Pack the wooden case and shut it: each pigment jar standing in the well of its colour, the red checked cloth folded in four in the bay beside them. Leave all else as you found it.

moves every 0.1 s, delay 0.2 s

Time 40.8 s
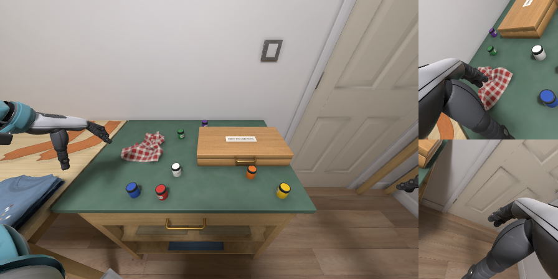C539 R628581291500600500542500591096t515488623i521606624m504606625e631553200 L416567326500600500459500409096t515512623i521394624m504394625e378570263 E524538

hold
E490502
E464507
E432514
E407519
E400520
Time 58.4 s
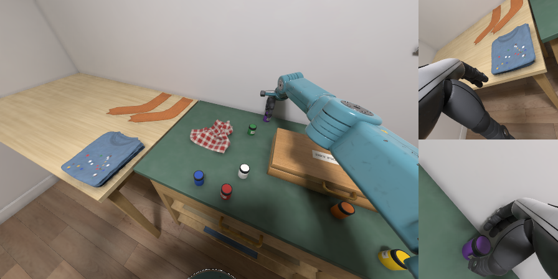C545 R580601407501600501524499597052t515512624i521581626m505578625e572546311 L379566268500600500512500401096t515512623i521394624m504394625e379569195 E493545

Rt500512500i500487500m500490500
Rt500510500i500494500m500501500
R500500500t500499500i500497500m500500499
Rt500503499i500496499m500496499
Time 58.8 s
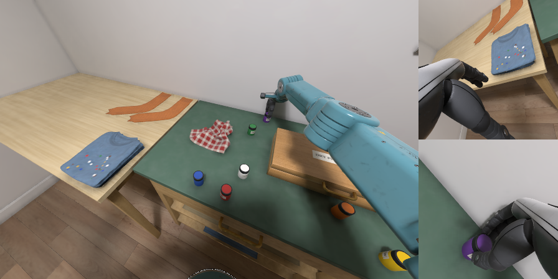C545 R581603406500600500524500597031t515523625i521569626m504568626e572547310 L379565268500600500512500401096t515512623i521394624m504394625e379568195 E493545

R500500500500500500500t501508498i500492498m500494499
Ri500494498
R500500500t501511498i500493498m500496499
Rm500496499
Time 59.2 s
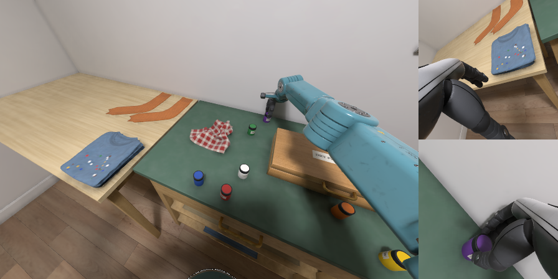C545 R581603406500600500524500597030t515523624i521568626m504567625e571547310 L379565268500600500512500401096t515512623i521394624m504394625e379568194 E493545

hold
Rt501511498
hold
Rt501512498m501496499
hold
Rt501512497i499493498
R500495500i499492498m500495498
R500484501t501513497
R500471501e514487500
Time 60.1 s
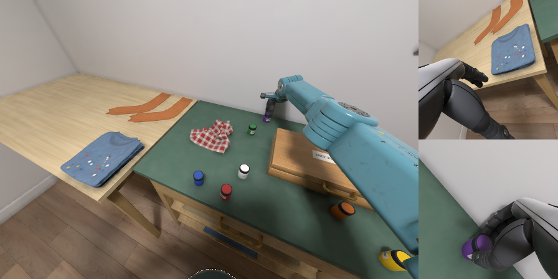C545 R581603406500600500524500597029t515523625i522567625m504567626e571547310 L379565268500600500512500401096t515512623i521394624m504394625e379568194 E493545

R500461501e517482499
R498459497t502514497i499491498m500495499e523482497
R495462491e532485494
R491471483e539489489
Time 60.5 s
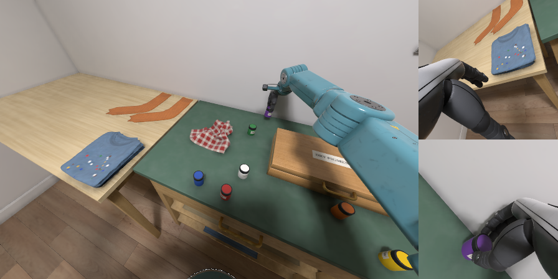C545 R581592407500600500524500597029t515523624i521567625m504566625e576542310 L379565268500600500512500401096t515512623i521394624m504394625e379568194 E493545

R487484474
R482493469
R478498462
R474499455
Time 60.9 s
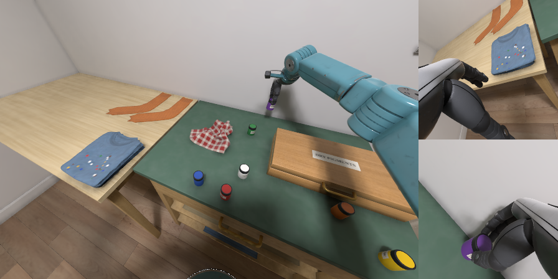C545 R577580400500600501524499597029t516523624i521567625m504566626e591537306 L379566268500600500512500401096t515512623i521394624m504394625e379569194 E493545

R473500452
R472500452
R472500452e514497490
R472501452t500514497e510496493
